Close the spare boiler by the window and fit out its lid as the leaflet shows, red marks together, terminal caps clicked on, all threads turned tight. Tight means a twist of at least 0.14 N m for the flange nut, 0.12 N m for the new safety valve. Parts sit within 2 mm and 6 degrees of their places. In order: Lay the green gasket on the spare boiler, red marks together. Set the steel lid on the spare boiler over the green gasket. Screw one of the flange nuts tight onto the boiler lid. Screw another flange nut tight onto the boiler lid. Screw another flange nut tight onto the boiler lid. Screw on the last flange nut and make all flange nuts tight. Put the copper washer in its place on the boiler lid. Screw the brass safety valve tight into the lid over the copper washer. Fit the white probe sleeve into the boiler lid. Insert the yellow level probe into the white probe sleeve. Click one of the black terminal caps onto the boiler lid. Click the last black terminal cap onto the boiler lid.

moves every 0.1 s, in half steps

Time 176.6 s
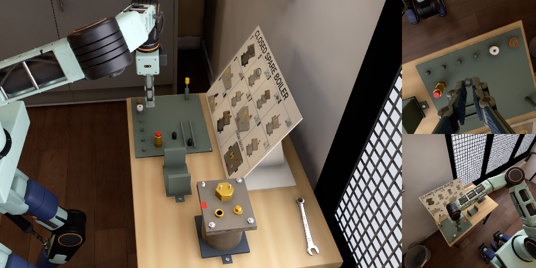C545 R475704498501600502492498600012e463609414

R537432425e471470432
R540436420e469476431
R544442415e468482433
R546448413e470488436
R547454411e469490440
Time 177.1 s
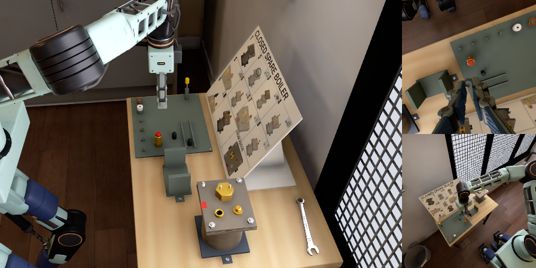C545 R486688476501600502491498600012e454603395

R546458407498498499500e468492444
R546462407e471498448
R548468407e473502453
R549474405e475506456
R550480402e478508459
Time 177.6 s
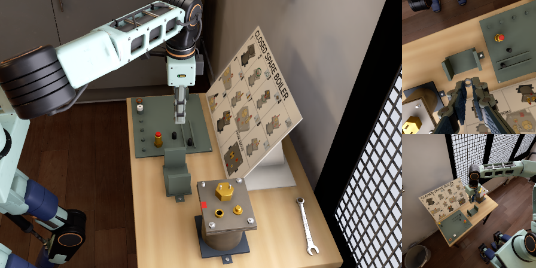C545 R498678453501600502490498600012e446603380

R550488402e481510464
R549500404e486516467
R549516405e492524469
R545532411498500499500e497530472
R536554429
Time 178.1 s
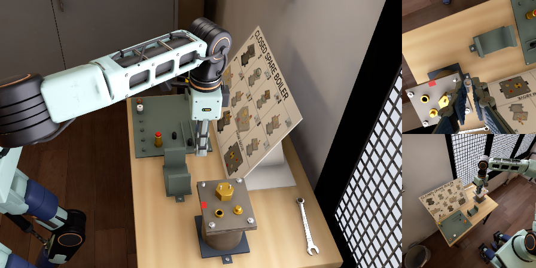C545 R512680425501600502490499600012e442609371

R525568455
R513564476
R504546493
R498524499
hold
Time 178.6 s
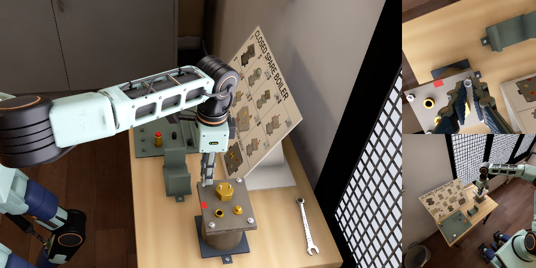C545 R516693418501600501491499600012e444615368

hold
hold
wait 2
R502506501
R504514501500498500500
R502520501
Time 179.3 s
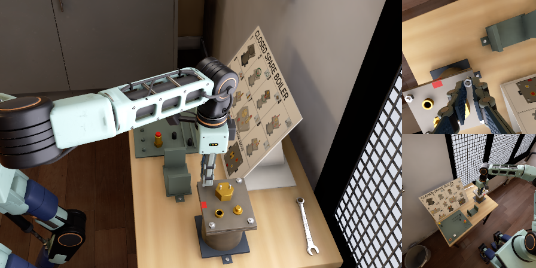C545 R516695418501600501490499600012e444616368

R500518500
R500512500e502512494
hold
hold
hold
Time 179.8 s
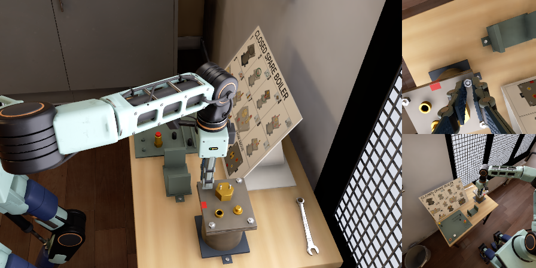C545 R516697418501600501490499599012e445617367

R501502498500526500500
R501502496500550500500
R501502496500558500500
R501502496500560500500e497490503
R501500496500560500500
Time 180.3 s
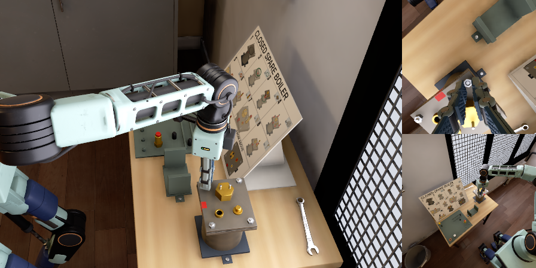C545 R516697418501600501524499597012e444614368

R499500496500558500500
R499500498500558500500
R499500498500560500500
R499500498498558499500e496488505
R499500498498558499500
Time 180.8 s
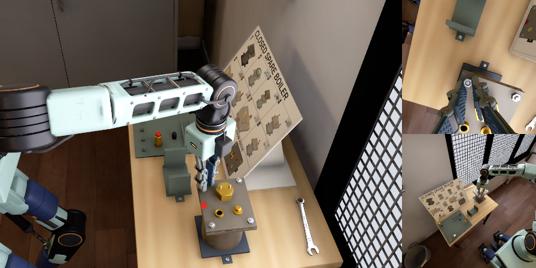C545 R515697417501600501572498569012e443610370

R499500498500558500500
R499500498500558500500
R499500498500558500500
R496500499500560500500
R496500499500560500500e495484509
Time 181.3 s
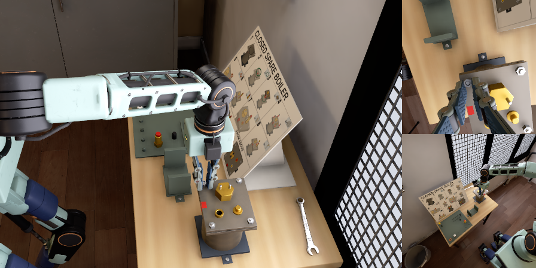C545 R514697417501600501599499516012e441605373

R496500499500558500500
R498500499500558500500
R498500499498558499500
R498500501498558499500e497484512
R498500501500558500500
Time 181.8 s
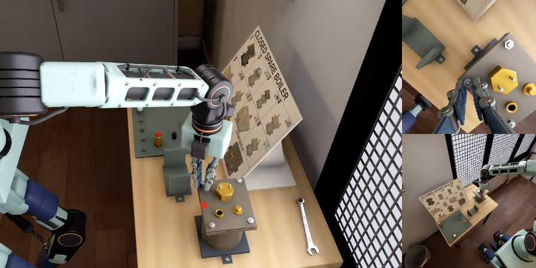C545 R514697417501600501594499467012e440600376

R498500501500558500500
R498500501500558500500
R498500501500560500500
R498500501500560500500
R498500501500558500500e498488514
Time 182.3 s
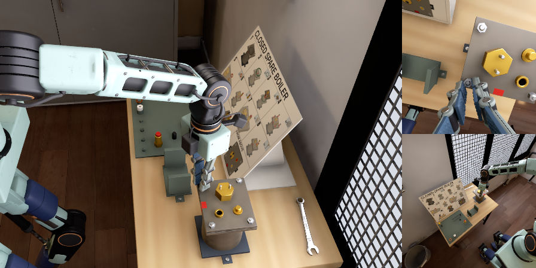C545 R513698418501600501558500419012e440595381

R499500502500558500500
R499500502500558500500
R499500504500558500500
R499500504500558500500
R499500504500558500500e500488516
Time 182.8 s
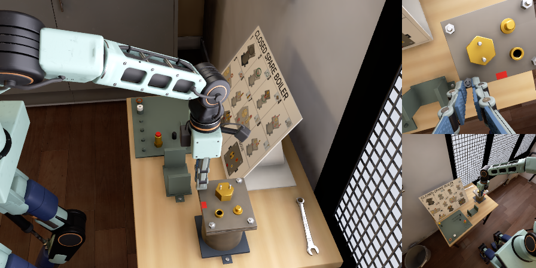C545 R512698419501600501507501400012e439591386

R501500504500558500500
R501500502500558500500
R501500502500560500500
R501500502500558500500
R501500502500558500500e500492516
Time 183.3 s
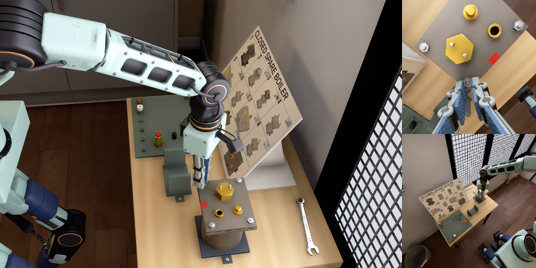C545 R513698420501600501453501412012e439588391

R501500502500558500500
R503500503500558500500
R503500503500558500500
R503500503498558499500e502492517
R503500503498558499500
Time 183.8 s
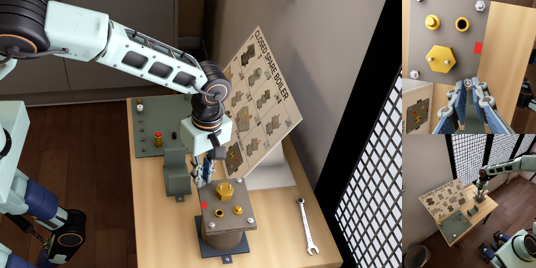C545 R513698420501600501417501445012e440586396

R504500501500558500500
R504500501501558498500
R504500501501558498500
R504500501500558500500
R504500501500558500500
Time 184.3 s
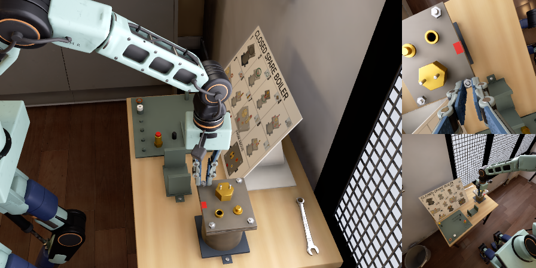C545 R514698421501600501400501497012e440584402

R504500501501558498500e501498513
R504500499501558498500
R504500499500554500500
R504500501500534500500
R502500501
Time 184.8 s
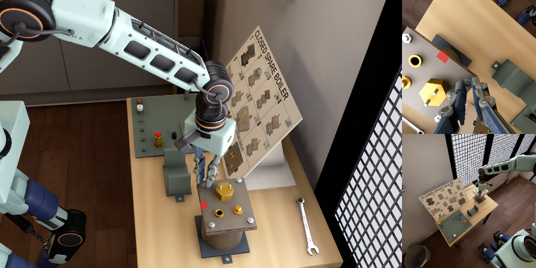C545 R515698420500600501412500548012e441584405

hold
hold
R502500501500500500510
hold
hold
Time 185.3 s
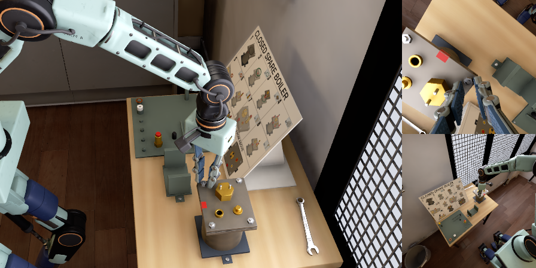C545 R515698421501600501413500549023e441584406

R498500499
R497500497
R494500490
R495500488500476500500
R498498493500434500500
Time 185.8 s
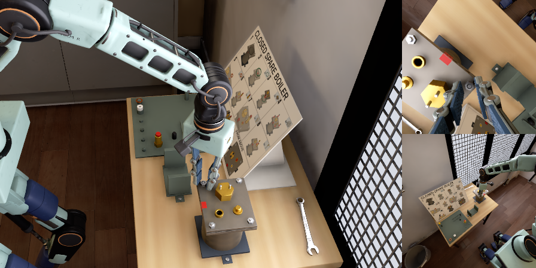C545 R514698419501600501407500537022e440583405

R498498499500402500500e499508466
R500500500500392500500
R500500500500394500500
R502500501500394500500e501516465
R500500500500394500500
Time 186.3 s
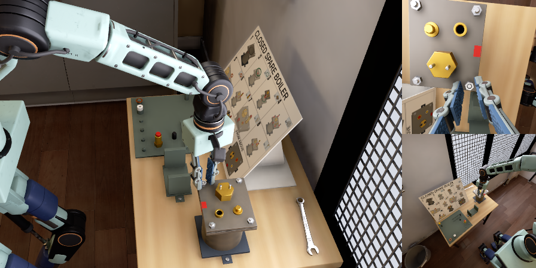C545 R514698419501600501419501442022e440586396

R501500498500394500500
R500500500500394500500e501522465
R500500500500392500500
R500500500500392500500
R499500502499394502500e505524466
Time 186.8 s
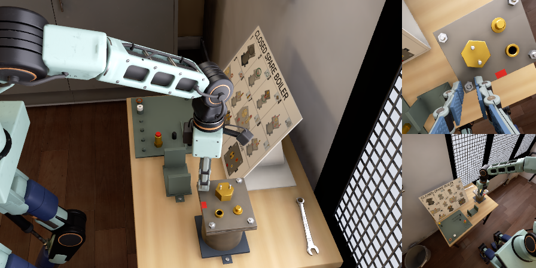C545 R514697419501600501507501400022e440591387

R500502500499394502500
R501502498500394500500e503528468
R500500500500394500500
R500500500500394500500e504530470
R500500500500394500500
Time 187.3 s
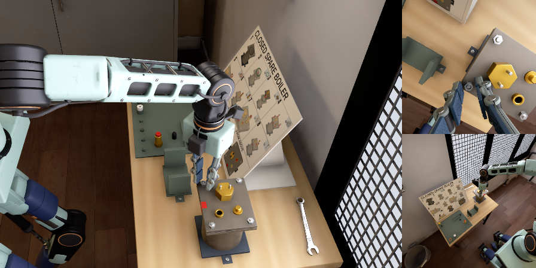C545 R514697418501600501588499452022e441599378

R500502500500394500500
R499500502500394500500e505532474
R500500500500392500500
R501502498500394500500
R500502500500392500500e505532481
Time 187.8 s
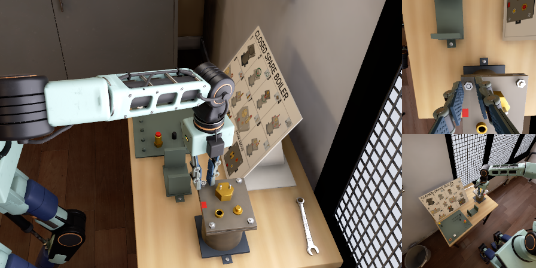C545 R514697418501600501588498548022e442607372

R499500502500394500500
R500502500500394500500e505532483
R500502500500394500500
R500502500500392500500e506532485
R500500500500416500500
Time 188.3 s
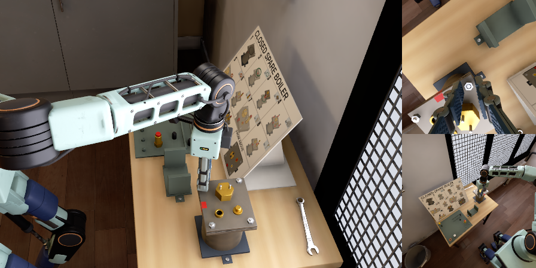C545 R514697418501600501516498599022e443615367

R500502500500460500500
hold
hold
hold
R500500500500500500478
hold
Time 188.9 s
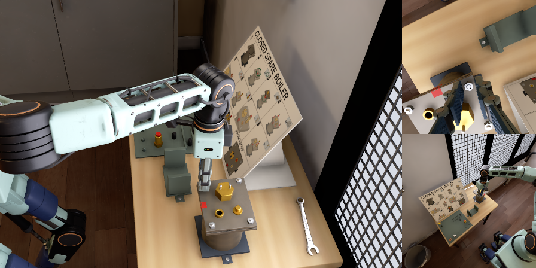C545 R514697418501600501499499600021e443617367

hold
hold
hold
hold
R500500500500524500500
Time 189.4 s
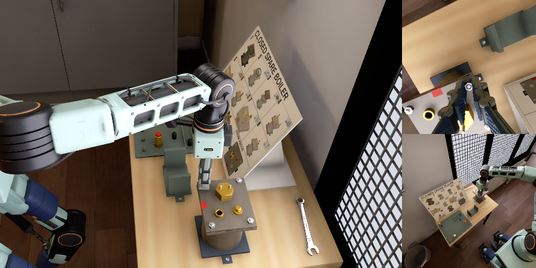C545 R514697418501600501501499600012e443617367

R500500500500568500500e498484508
R500500500498598499500
R499500502500606500500e496472514
R498500501500604500500
R498500501500606500500e495472517
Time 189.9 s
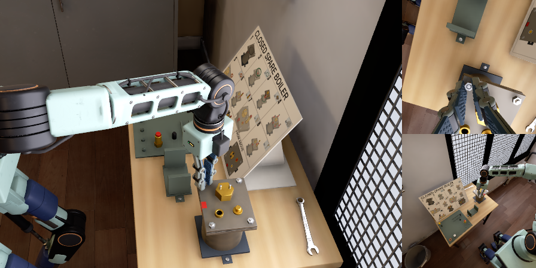C545 R514698418501600501579498561012e442610370

R498500501500608500500
R499500502500606500500e497472520
R499500502500606500500
R499500502500606500500
R499500502500606500500e498472524
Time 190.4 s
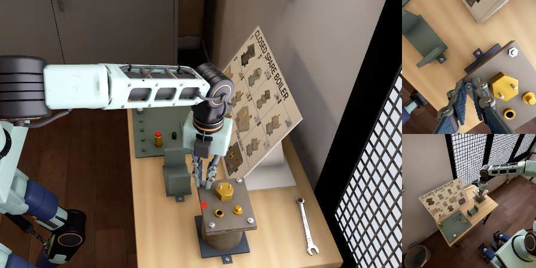C545 R514698418501600501594499466012e441602376

R499500502500608500500
R499500502500608500500
R499500502500608500500e498474529
R500500500500608500500
R500500500500608500500
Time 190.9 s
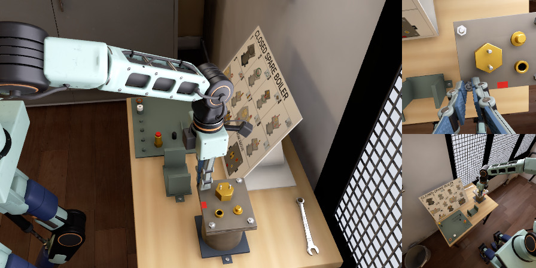C545 R514698419501600501521501402012e441594383

R500500500500606500500e498478531
R500500500500606500500
R500500500500606500500
R500500500500606500500e498480531
R500500500498606499500
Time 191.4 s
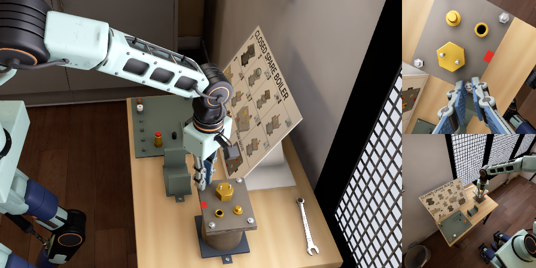C545 R514698419501600502429502430012e440588392

R500500500498608499500
R500500500500606500500e498486531
R500500500500608500500
R500500500500606500500
R500500500500606500500e500488529
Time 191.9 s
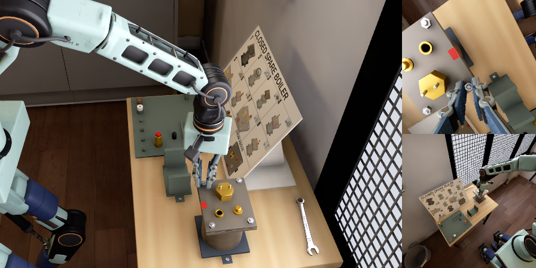C545 R514699419501600502403501523012e440584402

R500500500498582499500
R500500500500540500500
R500500500500508500500
hold
R500500500500500500500
hold
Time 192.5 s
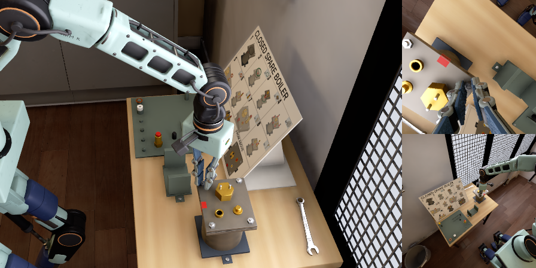C545 R514699419501600501413500549012e440583404

R500500500500500500510
hold
hold
hold
R500500500500476500500
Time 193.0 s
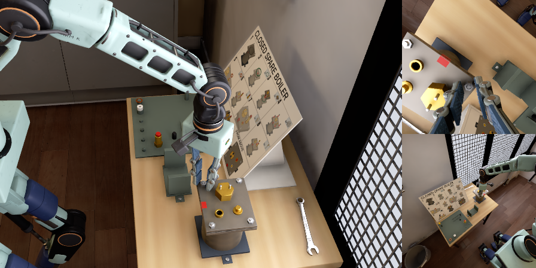C545 R514699419501600501412500547022e440583404

R500498500500434500500
R499498498500404500500e499512466
R500498500500394500500
R500500500499392502500
R500500500500394500500e503516466
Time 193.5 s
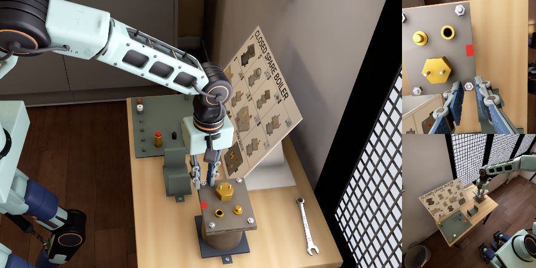C545 R514698419501600501409501459022e440586398

R500500500500394500500
R500500500500392500500
R502500501500392500500e504522464
R501502498500392500500
R501502498500396500500e503524466
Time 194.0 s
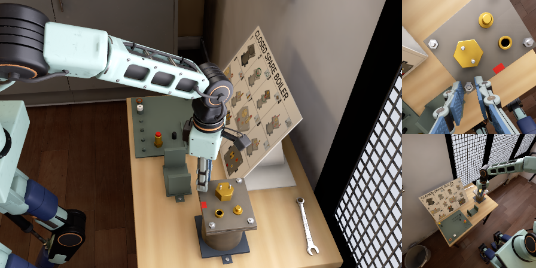C545 R514698419501600501486501401022e440591388

R498500501499396502500
R499500502499394502500e503528468
R500500500500392500500
R501500498500392500500
R500500500500392500500e504530470
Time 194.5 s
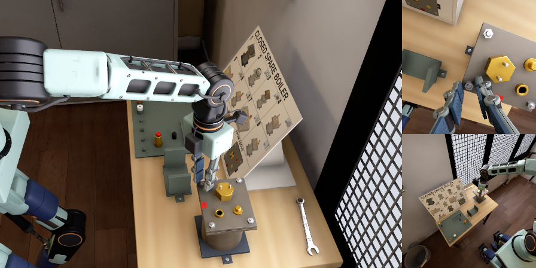C545 R514697419501600501576500435022e441597380

R500502500500394500500
R500502500500394500500
R500500500500394500500e504530476
R500500500500394500500
R500502500500392500500e504534476
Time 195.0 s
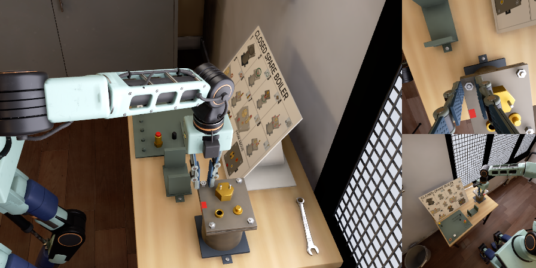C545 R514697418501600501595498530022e442606373

R499500502500392500500
R500500500500394500500e505530483
R500502500500394500500
R500504500500392500500e506532485
R500502500498394499500
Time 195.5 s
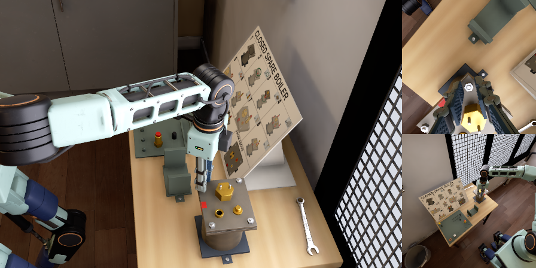C545 R514698418501600501526498596022e443614368

R500500500500416500500e503524488
R500500500500460500500
hold
hold
hold
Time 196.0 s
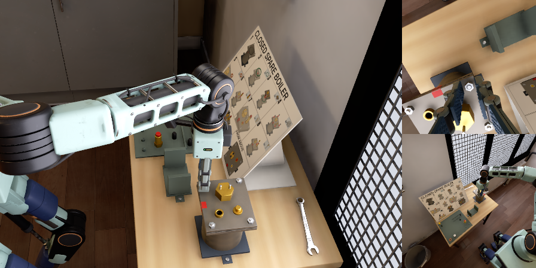C545 R514698418502600501499499600022e443617366

R499500502500500500478
hold
R500500500
hold
hold
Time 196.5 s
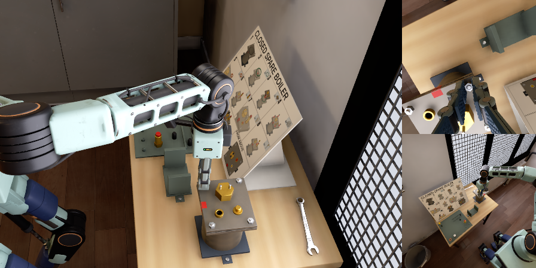C545 R514698418502600501499499600012e443617366

hold
R500500500500524500500
R500500500500568500500e500486508
R499500502500598500500
R499502502500604500500
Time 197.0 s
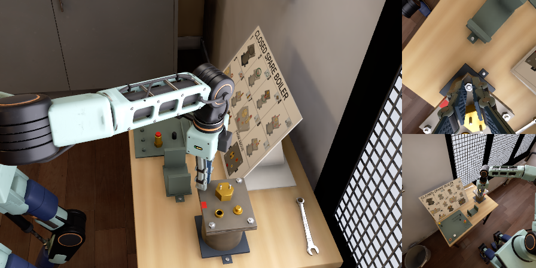C545 R514698418501600501550499587012e443614368

R499502502500608500500e496472515
R499502502500606500500
R499502502500606500500e496472515
R499502502500608500500
R499502502500606500500e497472520
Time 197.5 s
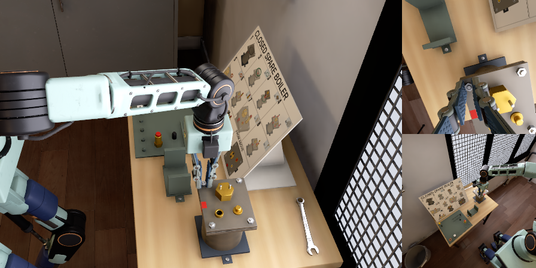C545 R514698418501600501600499505012e442606373

R499502502500606500500
R499500502500606500500
R499500502500608500500e495472526
R499500502500608500500
R499500502500608500500
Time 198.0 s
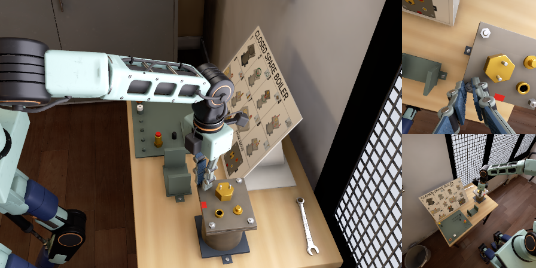C545 R514698419501600501558500418012e441598380

R499500502500606500500e497474526
R499500502500606500500
R499500502500608500500
R499500502500606500500e496478530
R499500502500606500500
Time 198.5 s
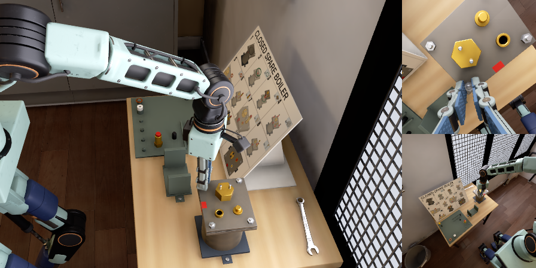C545 R514698419501600501462501407012e441591388

R499500502500606500500
R499500502500608500500e497480532
R499500502500606500500
R499500502500604500500
R499500502500606500500e497486532
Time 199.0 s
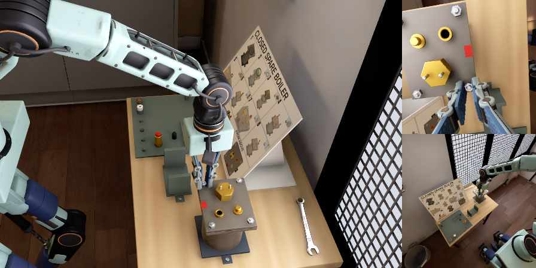C545 R514699419501600501402501482012e440586397

R499500502500608500500
R499500502500608500500
R499500502498582499500e500492523
R499500502498538499500
R499500502500510500500
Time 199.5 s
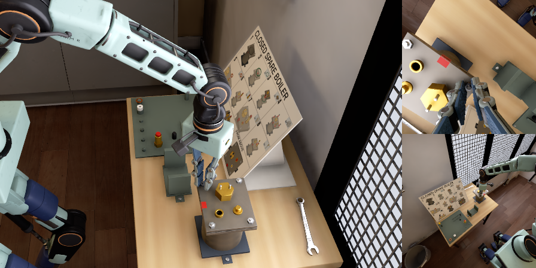C545 R514699419501600501413500549012e440584404

hold
hold
R499500502500498500510
hold
hold
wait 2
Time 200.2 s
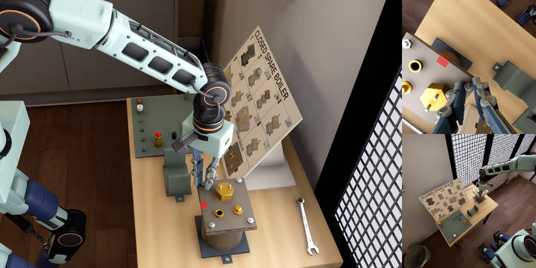C545 R514699419501600501413500549020e440584404

hold
hold
hold
R500500500500476500500
R500500500500434500500
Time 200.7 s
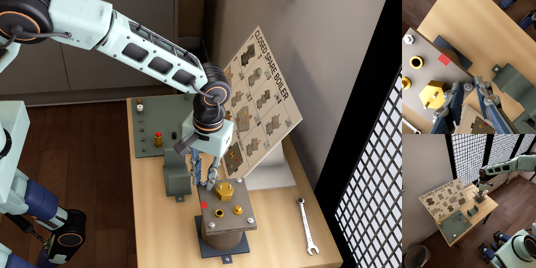C545 R514699419501600501407501536022e440584404

R500498500500404500500
R500498500500394500500e502514463
R500500500499392502500
R501500498499392502500
R500500500502394501500
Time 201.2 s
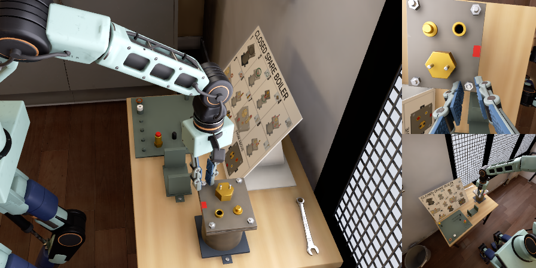C545 R514698419501600501419501442022e440587395

R500500500502392501500e500520461
R500500500500392500500
R502500501500394500500e503524466
R500502500500396500500
R501502498500394500500e503526468
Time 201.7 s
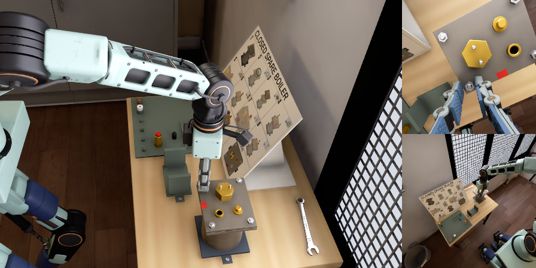C545 R514698419501600501496501400022e441592386

R500500500500394500500
R500500500500394500500e505528468
R500500500500392500500
R500502500500394500500e505530472
R500500500498394499500
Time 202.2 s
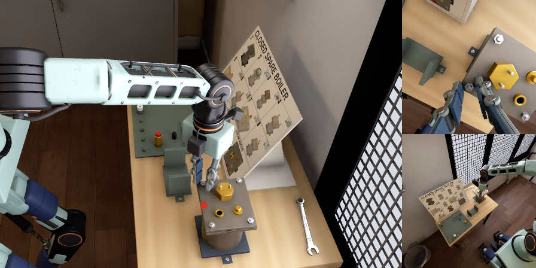C545 R514698419501600501587500451022e441600378

R500500500500392500500e505532474
R500500500500392500500
R500502500500394500500e504532476
R499500502500392500500
R500502500500392500500e505532481
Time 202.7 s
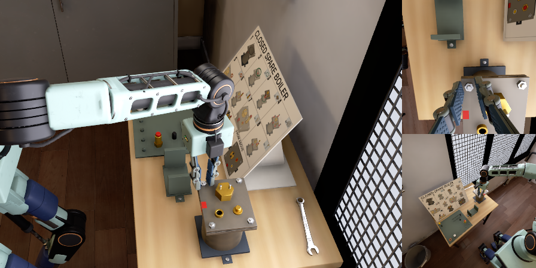C545 R514698419501600502588498548022e442608371

R500502500498394499500
R500502500498394499500e506530485
R500500500500392500500
R500502500500392500500e504532485
R500502500500418500500
